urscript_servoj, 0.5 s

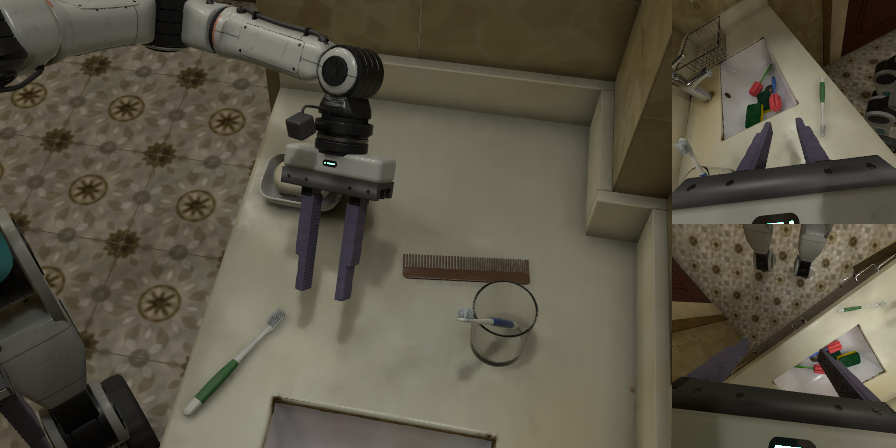R joints 106 2 -86 76 -75 98 -104, 437 53 289, 0 0 -100, 0 100 0, 128. L joints -37 49 50 102 100 -81 98, 345 473 117, 49 -50 -71, -83 -51 -21, 44. Torso joints 360. Camera 836 201 1017, -50 30 -81, 55 83 -3
servoj([1.8553, 0.0312, -1.5080, 1.3343, -1.3093, 1.7041, -1.8121]) # right
rq_move(0) # right
servoj([-0.6485, 0.8612, 0.8784, 1.7855, 1.7451, -1.4164, 1.7095]) # left
rq_move(168) # left
set_torso([0.360])

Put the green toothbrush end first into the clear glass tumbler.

servoj([-0.7277, 0.9738, 0.6920, 2.0532, 1.5865, -1.3869, 1.9617]) # left
